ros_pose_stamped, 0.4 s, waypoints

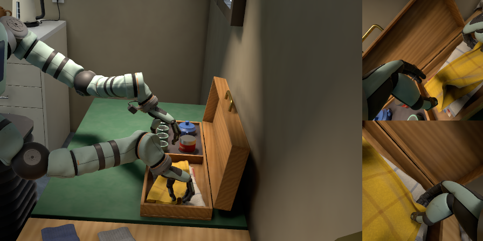R 682 -160 812, 7 0 -100, 100 0 7, 17, tips 13 22 105, 18 52 106, 4 52 105. L 625 18 904, 4 -7 -100, -100 0 -4, 46, tips 13 -10 104, 18 -68 105, 3 -68 105. Base. Camera 630 -1145 1483, 3 92 -40, 100 0 8
right_pose: {position: {x: 0.6824, y: -0.1605, z: 0.8123}, orientation: {x: 0.706, y: 0.707, z: 0.028, w: 0.024}}
right_gripper: {position: 0.0170}
right_thumb: {thumb_x: 0.0130, thumb_y: 0.0222, thumb_z: 0.1048}
right_index: {index_x: 0.0178, index_y: 0.0519, index_z: 0.1055}
right_middle: {middle_x: 0.0039, middle_y: 0.0516, middle_z: 0.1053}
left_pose: {position: {x: 0.6254, y: 0.0178, z: 0.9045}, orientation: {x: 0.707, y: -0.706, z: 0.040, w: 0.012}}
left_gripper: {position: 0.0457}
left_thumb: {thumb_x: 0.0131, thumb_y: -0.0099, thumb_z: 0.1039}
left_index: {index_x: 0.0179, index_y: -0.0683, index_z: 0.1054}
left_middle: {middle_x: 0.0029, middle_y: -0.0681, middle_z: 0.1049}
base: {forward: 0.0000, left: 0.0000, turn_left: 0.000}

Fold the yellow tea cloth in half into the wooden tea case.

right_pose: {position: {x: 0.6851, y: -0.1612, z: 0.8115}, orientation: {x: 0.706, y: 0.707, z: 0.028, w: 0.024}}
right_gripper: {position: 0.0011}
right_thumb: {thumb_x: 0.0131, thumb_y: 0.0310, thumb_z: 0.1048}
right_index: {index_x: 0.0178, index_y: 0.0426, index_z: 0.1057}
right_middle: {middle_x: 0.0039, middle_y: 0.0437, middle_z: 0.1054}
left_gripper: {position: 0.0456}
left_thumb: {thumb_x: 0.0132, thumb_y: -0.0100, thumb_z: 0.1040}
left_index: {index_x: 0.0180, index_y: -0.0685, index_z: 0.1050}
left_middle: {middle_x: 0.0030, middle_y: -0.0682, middle_z: 0.1048}
